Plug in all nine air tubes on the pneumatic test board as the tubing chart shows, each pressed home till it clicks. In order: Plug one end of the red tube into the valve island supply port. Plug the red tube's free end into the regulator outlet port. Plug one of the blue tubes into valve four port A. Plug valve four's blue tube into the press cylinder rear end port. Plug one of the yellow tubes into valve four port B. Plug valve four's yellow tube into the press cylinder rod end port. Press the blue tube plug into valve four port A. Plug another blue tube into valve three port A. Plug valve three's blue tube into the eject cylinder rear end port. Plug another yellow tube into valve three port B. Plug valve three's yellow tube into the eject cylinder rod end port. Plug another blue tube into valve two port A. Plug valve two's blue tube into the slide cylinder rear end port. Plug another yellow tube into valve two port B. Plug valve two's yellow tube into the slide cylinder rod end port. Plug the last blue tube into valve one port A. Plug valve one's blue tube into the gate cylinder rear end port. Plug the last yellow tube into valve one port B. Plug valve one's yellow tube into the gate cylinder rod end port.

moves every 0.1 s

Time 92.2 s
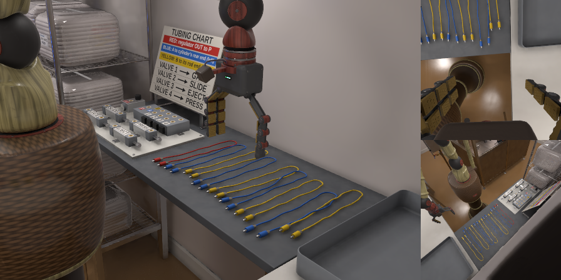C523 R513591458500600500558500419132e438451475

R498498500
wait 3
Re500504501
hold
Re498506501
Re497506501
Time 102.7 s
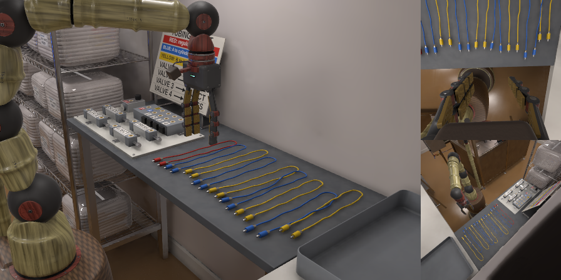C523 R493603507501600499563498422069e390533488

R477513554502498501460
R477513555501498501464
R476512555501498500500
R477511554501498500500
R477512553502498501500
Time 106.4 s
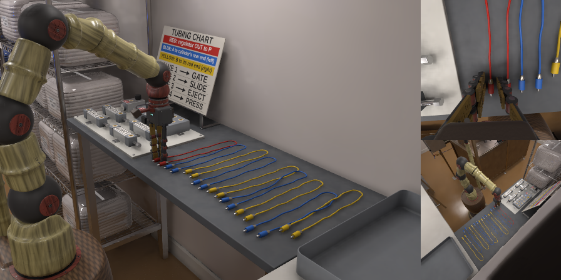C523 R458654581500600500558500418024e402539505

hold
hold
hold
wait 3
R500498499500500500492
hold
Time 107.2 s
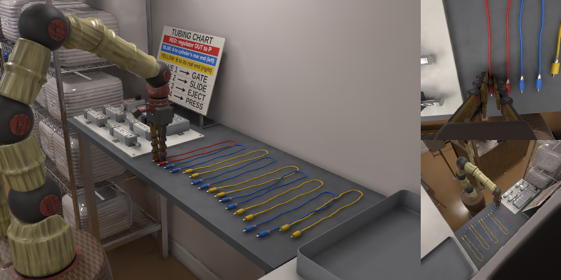C523 R459654581500600500558500419012e402539506

hold
hold
hold
hold
R499490500501500499500
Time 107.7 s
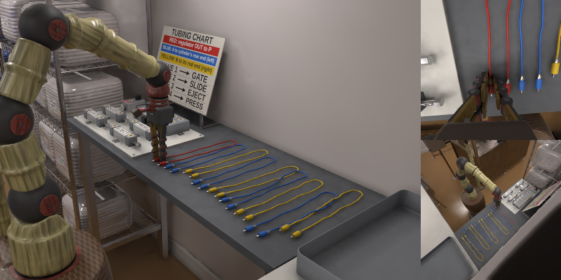C523 R459654581500600500558499419011e402539506

R498480503502500498500
R497464507503500496500
R497455512503500495500
R496449521505500494500
R494450529506499493500
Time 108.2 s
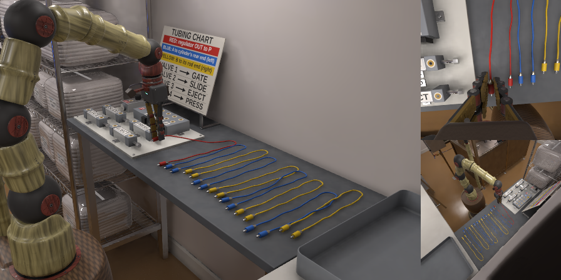C523 R457637586507600505558500418011e397536500

R491456539507499491500
R490464546507499490500
R489474553508499490500
R488480556508499490500
R488485557509499490500
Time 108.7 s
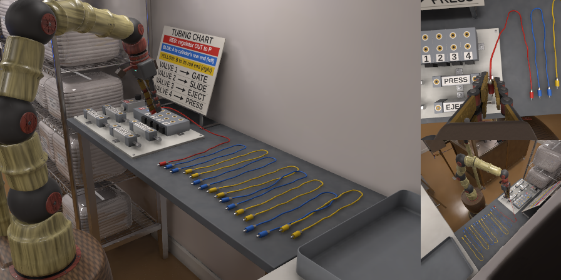C523 R452620613525595517559499419011e396536505

R488485557509499489500
R488485557509499489500
R487485557509499489500
R488486557509499490500
R488486558510498490500
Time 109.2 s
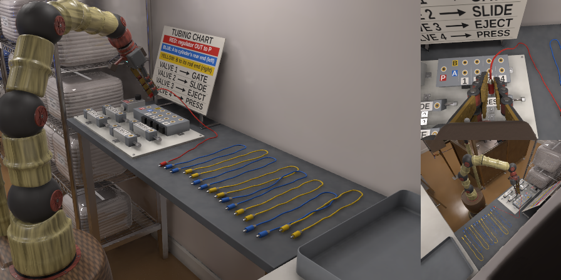C523 R446613643541586530560499420011e396539519

R489485558510498489500
R488486557509499489500
R488491557509499489500
R488499557510498488500
R490515552510498488500
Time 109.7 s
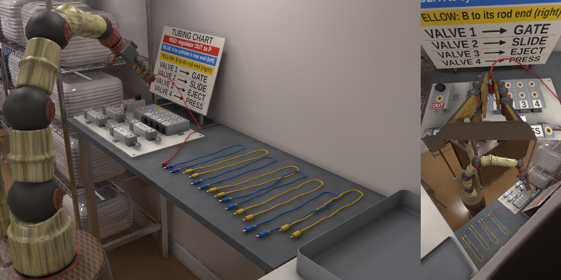C523 R440610672556572542561499421011e393546537

R491530544510499489500
R494542531508499490500
R496545520507498492500
R497538509505498495500
R499527503503499497500
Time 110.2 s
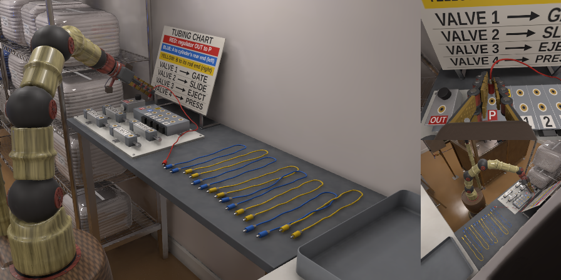C523 R437629686564558550562500421011e390557550

R500513500
hold
hold
hold
hold
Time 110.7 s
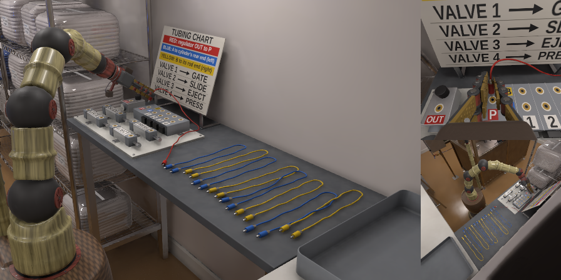C523 R437631686564558551562500422011e390558551

R502507499
R504514499
R502515498
R498508496
R495503495
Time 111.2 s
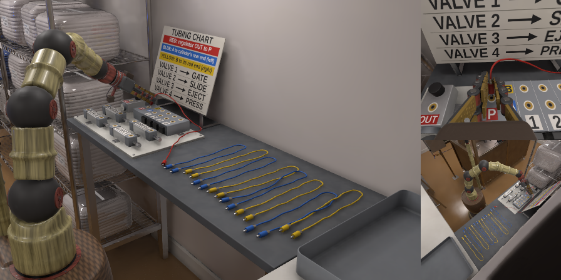C523 R438636686564557551562500422011e390560552

R495504494500500500500
R496503495
R494502493
R493502492
R492501491
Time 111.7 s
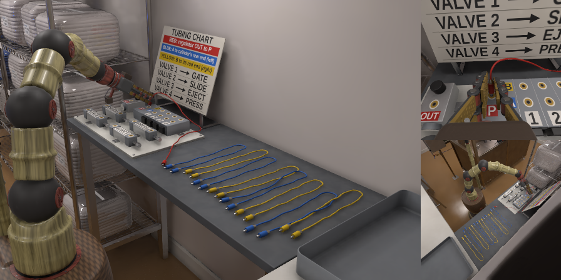C523 R437636685565556552562501421012e390560551

R492502492
R493504492
R496507495
R499510496
R500512497
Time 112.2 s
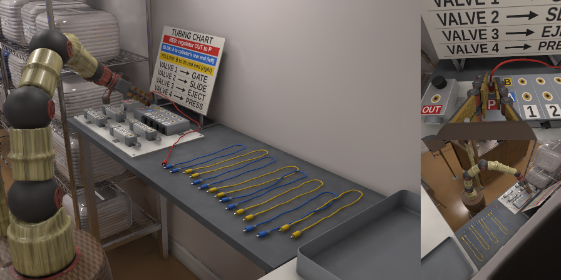C523 R434637683565556552562500422012e389559550

R500513497
R499514496
hold
hold
R499504497
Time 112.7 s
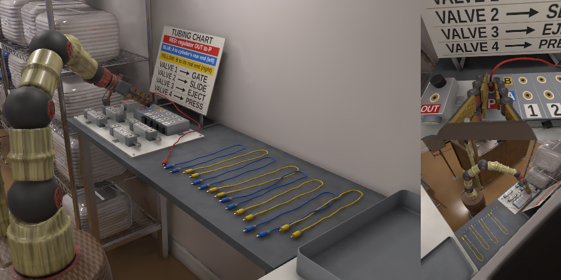C523 R434638683565556552562501422012e389560550

R500500498498500501512
R500499498498500501500
hold
hold
hold
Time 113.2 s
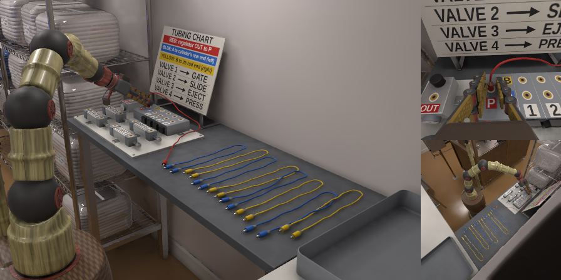C523 R435638683564557551562500422021e389560550

hold
R499497498
R496492495
R492485492
R487472487500500501500
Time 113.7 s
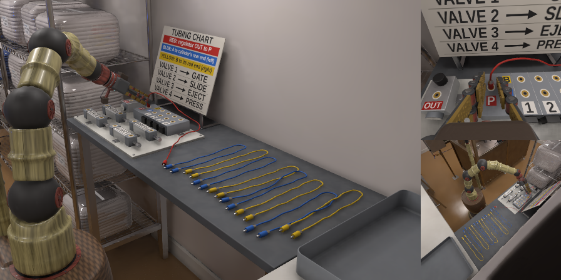C523 R432635681564557551562500422024e388558548

R486461482499500501500
R487452479498500502500
R490450477497500504500
R494450472496499506500
R499457465494497507500
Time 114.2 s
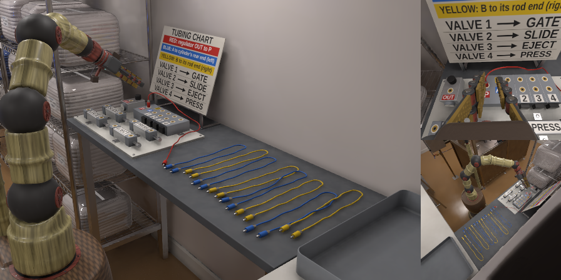C523 R427613670560563549563500422024e388548535

R508471456492493508500
R515487450490490510500
R521500447489488511500
R522507448489488511500
R523511448488488510500
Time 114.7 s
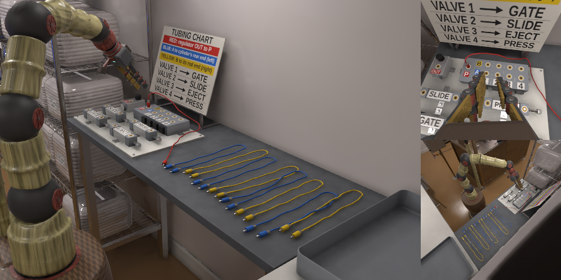C523 R435611646539579546576500435024e392538513

R523512447488488509500
R523511447487487509500
R523511447487487509500
R522512448486487508500
R523513448486487507500
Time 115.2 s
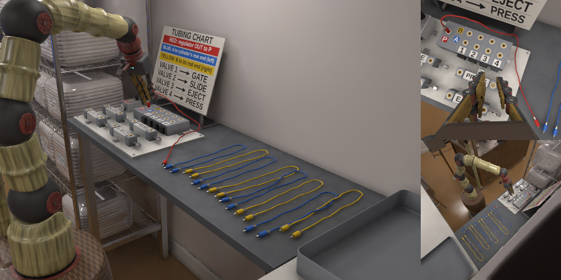C523 R446617620518592534589500454024e394535502

R522513447486487506500
R522514447485487506500
R521519448485488505500
R521526451486489504500
R519533455487490503500
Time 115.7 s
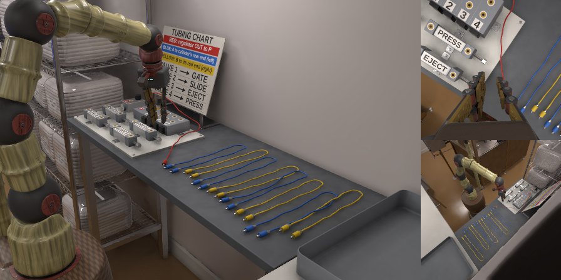C523 R457627596504599515597500474024e397535501

R516537459488490502500
R513540465490492502500
R511538471492494501500
R508530479494495500500
R505520485496497500500
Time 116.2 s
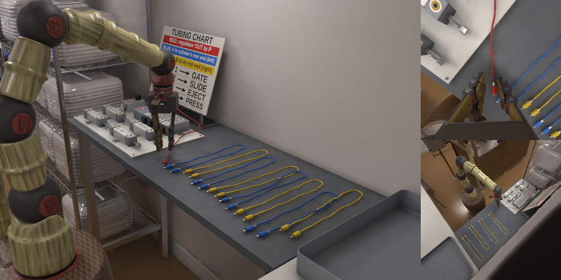C523 R462645582500600501599500486024e402537504

R503509492
hold
R500498498
hold
hold
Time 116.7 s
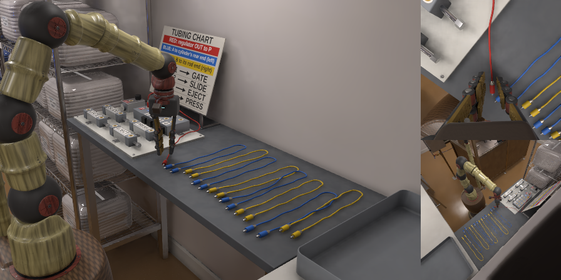C523 R463647580500600500599500486024e403537505

R500505496
R499511492
R499515489
R499514489
R499509492
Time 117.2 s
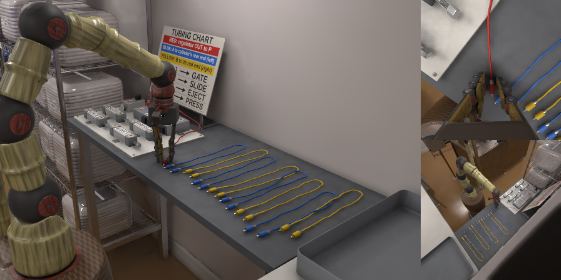C523 R462653577500600500599500486024e403538505

R500503496
hold
R500499499500500500484
hold
hold
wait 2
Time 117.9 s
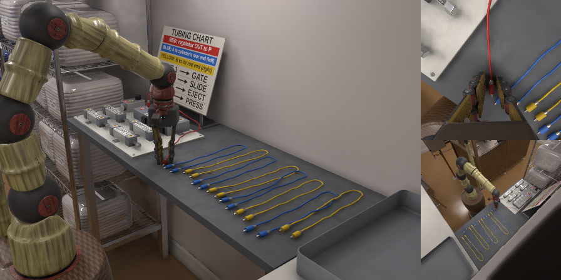C523 R463654577500600500599500486021e403538505

hold
hold
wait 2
R500498498500500500495
hold
hold
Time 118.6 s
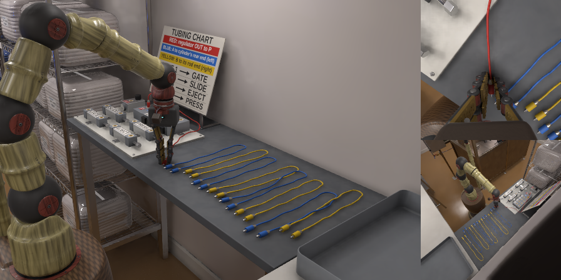C523 R463654577500600500599500486012e403538505

hold
hold
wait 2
R499490501
R498480503502501499500
R498465507503502499500
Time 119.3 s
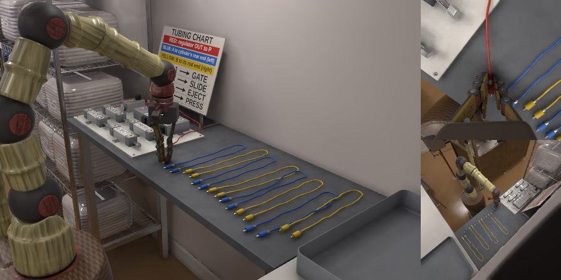C523 R462651578500600501599500486012e402537504

R497456510504503499500
R500449519506503499500
R502449526507504499500
R506454536508504499500
R508461543509505499500
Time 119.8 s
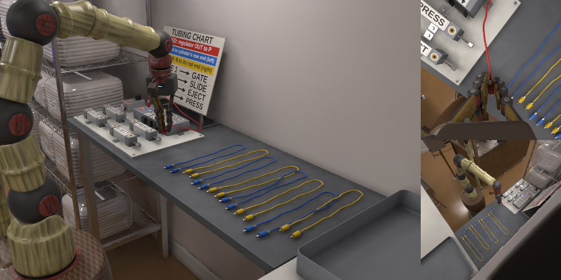C523 R462630586503600509598499480012e399535501

R512470549510505499500
R514476553510505498500
R515481554510505497500
R515482555510506497500
R514482554511506497500
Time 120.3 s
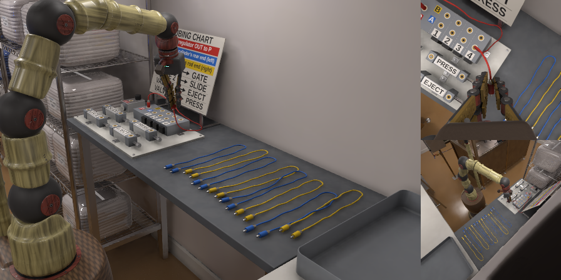C523 R470616615508597525596500471012e406537512

R514481555511505496500
R512482555511505496500
R508483556511506496500
R499485556511506496500
R490487556511506495500
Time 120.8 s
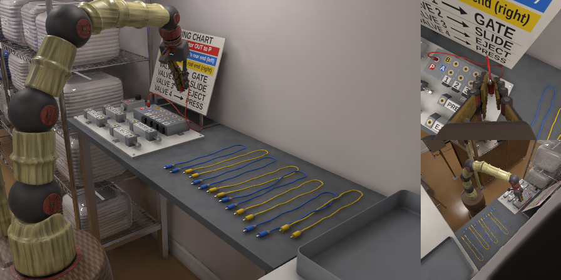C523 R474608643516591539592500461012e411541526

R480488554511506494500
R472491550511507494500
R463494545511506495500
R458497540510505495500
R454498537510505495500
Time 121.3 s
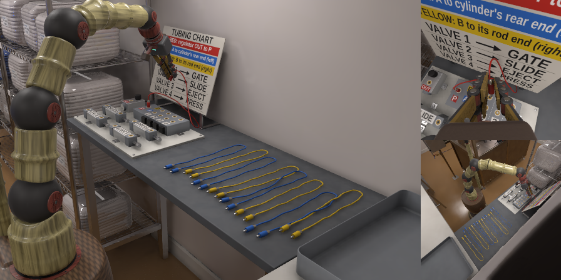C523 R460604668529581551587499451012e405544534

R452499536509505495500
R452500535509505495500
R452500535509505495500
R452500535508505495500
R453501535508504495500
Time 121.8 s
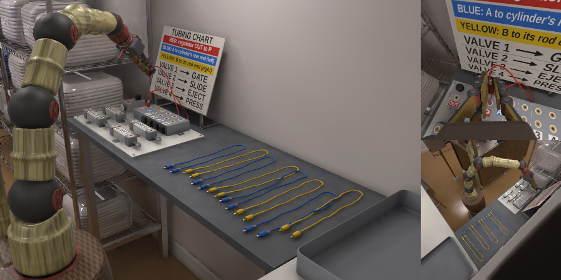C523 R437605687541570558582499443012e395548543

R455508534508504495500
R458518532509505494500
R465530529508505494500
R473540525508504494500
R483546518507504495500
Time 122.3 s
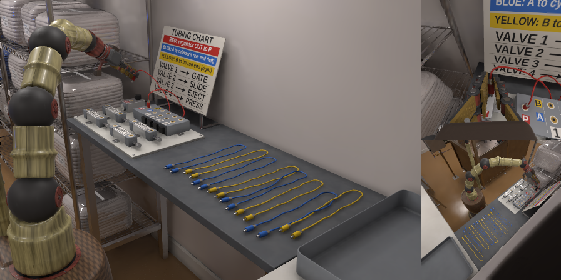C523 R417616704552558562577499436012e386559556

R491546512505503496500
R495536506504502497500
R499525503
R499511500
R500503498500500500500
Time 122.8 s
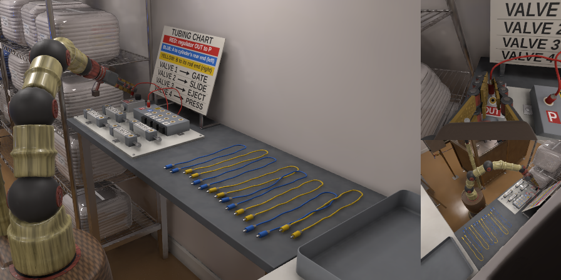C523 R415633708557552564575500434012e383568562

hold
hold
hold
R501503499
R502507499
R501509498
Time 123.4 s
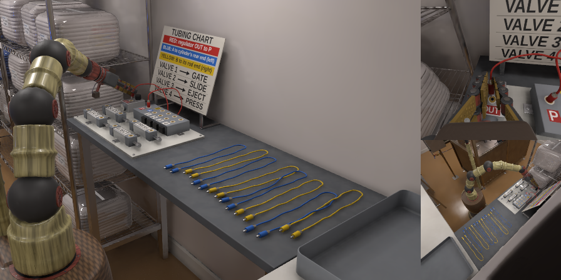C523 R415635708557552564575500433012e383569563

R499506496
R497503494
R496504493
R495503493
R494503491
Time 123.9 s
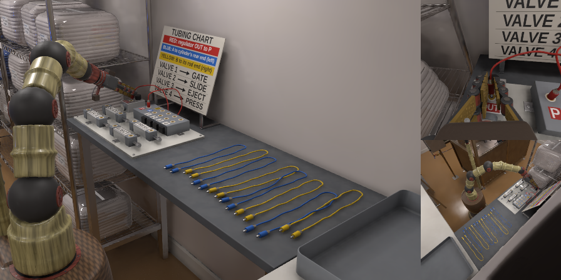C523 R414636707557551564575500434012e383569562

R492502490
R493503490
R495507492
R498510495
R500513497
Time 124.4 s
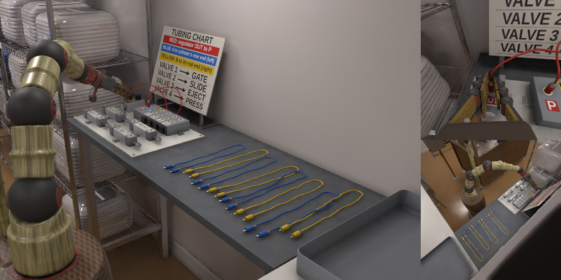C523 R412637705557551565575500434012e382569561

R500515497
R500515497
R499511496
hold
hold
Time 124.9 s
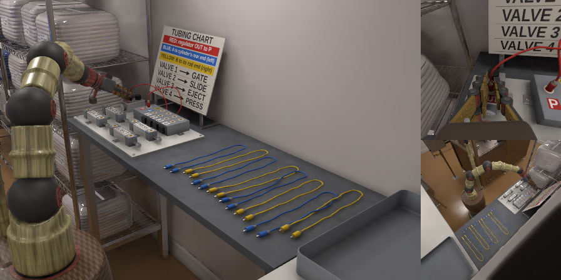C523 R412638705557550565575501434012e382569561

R500505498
R500500499498500500512
R500499499
hold
hold
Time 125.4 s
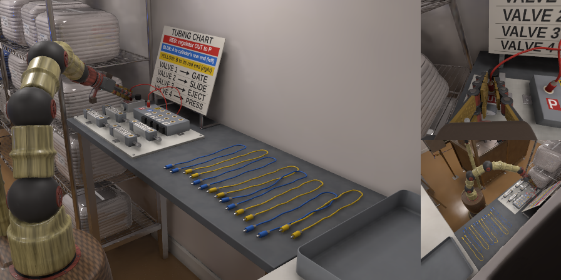C523 R412638705557551564575499433012e382569561

hold
hold
hold
hold
R500498498
R497493494
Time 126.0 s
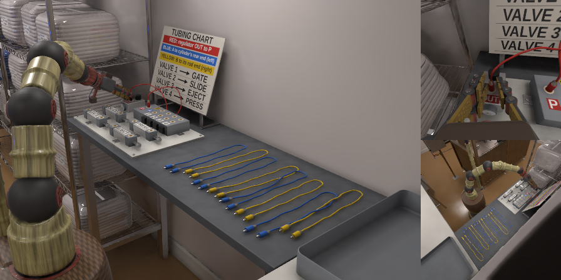C523 R412638705557551564575500434023e382569561

R493485490
R489470484499500501500
R489459479
R491450476498500503500
R493448474496501504500
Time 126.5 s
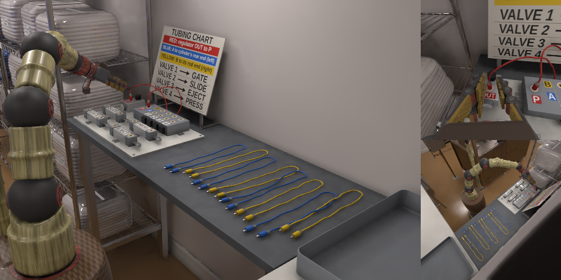C523 R408625697556553563575500434024e381560552

R499449470495501505500
R504457463493501505500
R514471455492502506500
R521485450491502508500
R527499447491503509500
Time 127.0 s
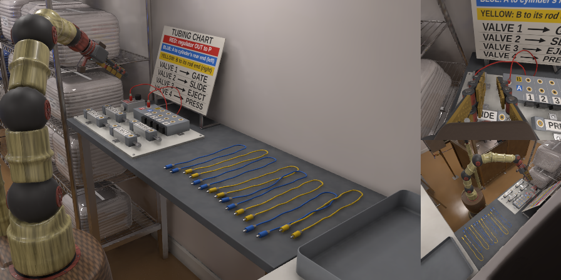C523 R412608678551565556574500432024e385547536

R529504447491503509500
R529507447491503508500
R528507448491503508500
R528508448490503508500
R529507448490503509500
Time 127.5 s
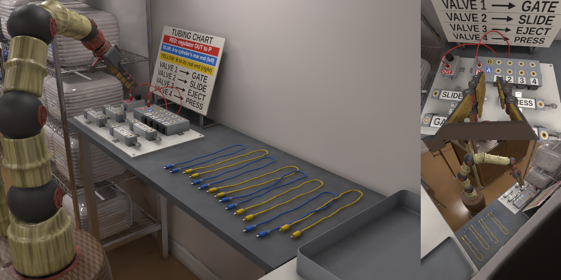C523 R425611653543579544571500430024e390540519

R529507447491502509500
R529507447491502508500
R529508447491503508500
R529508448491503508500
R529508448491503509500
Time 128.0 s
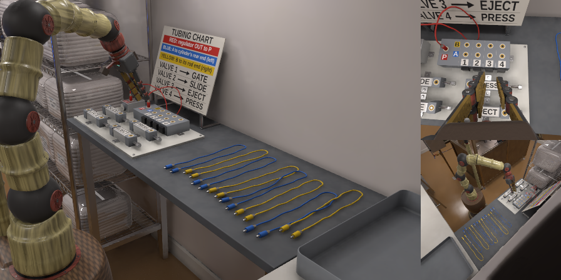C523 R440616627532590530569500427024e393537506

R529507448491503509500
R529508447491503509500
R529509447492503508500
R529509447492503508500
R529509448492503508500
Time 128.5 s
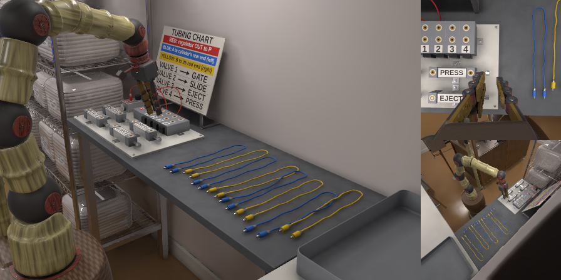C523 R452620605520596519566501425024e394535498

R528514450492502508500
R527521452492502508500
R525529455492502508500
R522534459493502507500
R518539464494502505500
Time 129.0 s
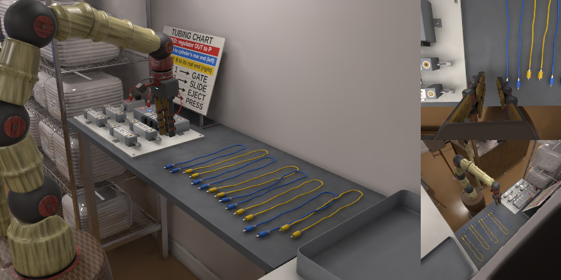C523 R466633580505600505563501422024e398536499

R515539471495501504500
R511530479497501503500
R507521486498501502500
R503509492
hold
